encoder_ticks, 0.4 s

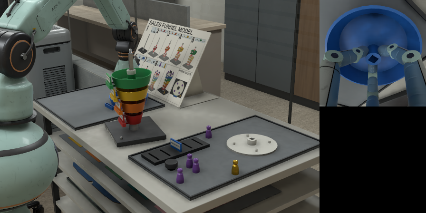R joints -30 49 82 -6 42 118, 487 293 813, 0 0 -100, 10 -99 0, 20, tips 0 -17 146, 16 9 146, -16 9 146. Torso joints 275. Base. Camera -327 -1188 1389, 51 79 -34, 83 -55 -3
1711,2610,2982,1981,2525,3388,20,0,-17,146,16,9,146,-16,9,146,275,0,0,2048

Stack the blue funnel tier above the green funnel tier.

1711,2543,3014,1984,2558,3386,4,0,5,133,-11,-7,127,12,-7,126,275,0,0,2048
